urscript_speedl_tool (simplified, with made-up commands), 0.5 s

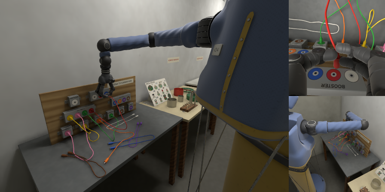R -285 336 1005, -8 99 7, -64 0 -77, 0, tips 0 -10 158, 15 7 160, -15 16 159. Base. Camera 610, 0 31 95, 100 0 0

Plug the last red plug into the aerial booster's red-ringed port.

speedl(in_tool([-0.043, -0.001, 0.027, 0.00, 0.00, 0.01]), a=5)
rq_move(254)
set_thumb([0.000, 0.005, -0.002])
set_index([0.000, -0.005, -0.001])
set_middle([0.000, -0.005, -0.002])
set_base([0.000, 0.000, 0.000])
